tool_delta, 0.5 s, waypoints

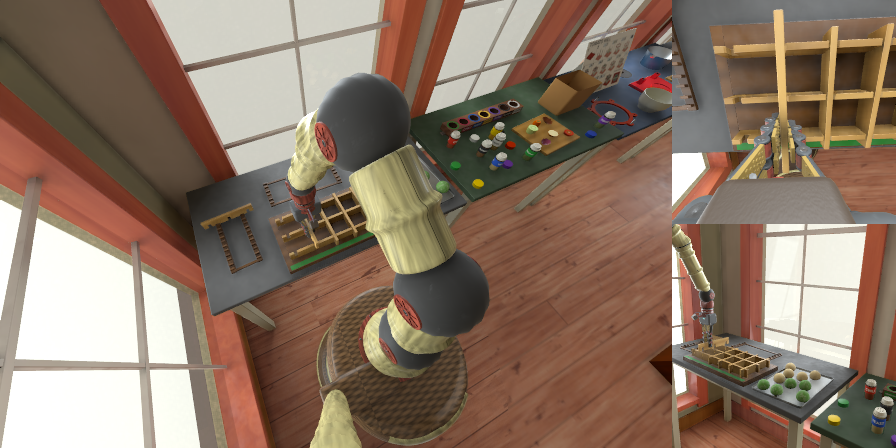R -95 816 449, 0 100 0, 90 0 43, 9. Base. Camera 1726, 0 87 50, 100 0 0

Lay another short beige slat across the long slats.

R503501537500501500491
